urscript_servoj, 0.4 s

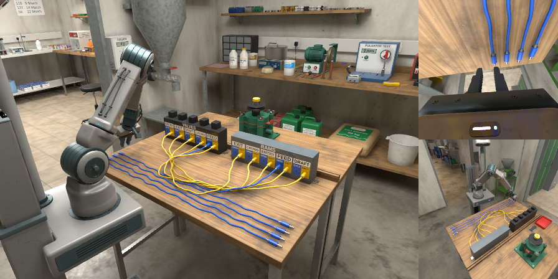R joints -7 41 44 117 -12 13 -43, 383 408 69, -4 49 -87, -100 -6 1, 22. Torso joints 492. Base. Camera -186 -860 664, 61 68 -41, 73 -68 -4
servoj([-0.1269, 0.7075, 0.7626, 2.0441, -0.2063, 0.2315, -0.7545])
rq_move(203)
set_torso([0.492])
set_base([0.000, 0.000, 0.0000])

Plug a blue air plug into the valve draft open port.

servoj([-0.1785, 0.7512, 0.7626, 2.0132, -0.2359, 0.2466, -0.7798])
set_base([0.000, 0.000, 0.0003])
